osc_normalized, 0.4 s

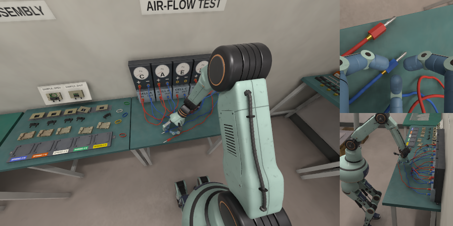R 381 153 36, -19 59 -79, 69 65 32, 23, tips 0 -20 132, 16 10 132, -17 9 132. Base. Head -10 54. Camera 46 197 693, 58 -10 -81, -17 -98 0

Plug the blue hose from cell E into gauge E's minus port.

[0.043, 0.030, -0.154, -0.014, 0.013, -0.208, 0.68, 0.000, 0.000, 0.005, 0.017, 0.008, 0.017, -0.012, 0.007, 0.017, 0.000, 0.000, 0.000, 0.000, 0.000]
